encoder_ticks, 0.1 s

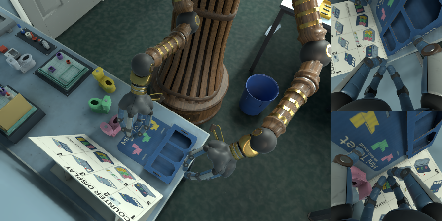R joints -64 33 67 103 -24 -77 -15, 786 -101 80, 60 0 -80, 80 3 60, 93, tips 0 -97 182, 15 0 179, 0 15 179, -15 0 179. L joints 47 55 -80 74 91 -48 0, 868 153 94, 41 -69 -60, -85 -5 -52, 99, tips 0 104 181, 15 0 179, 0 -15 179, -14 0 179. Torso joints 368. Camera 1127 121 1007, -46 -12 -88, -29 96 2
1325,2419,2815,3216,1778,1175,1880,93,0,-97,182,15,0,179,0,15,179,-15,0,179,2582,2675,1141,2894,3088,1497,2043,99,0,104,181,15,0,179,0,-15,179,-14,0,179,368

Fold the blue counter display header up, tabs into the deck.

1291,2383,2833,3227,1807,1242,1914,105,0,-110,179,15,0,179,0,15,179,-15,0,179,2594,2656,1140,2914,3070,1528,2069,105,0,110,179,15,1,179,0,-15,179,-15,0,179,367
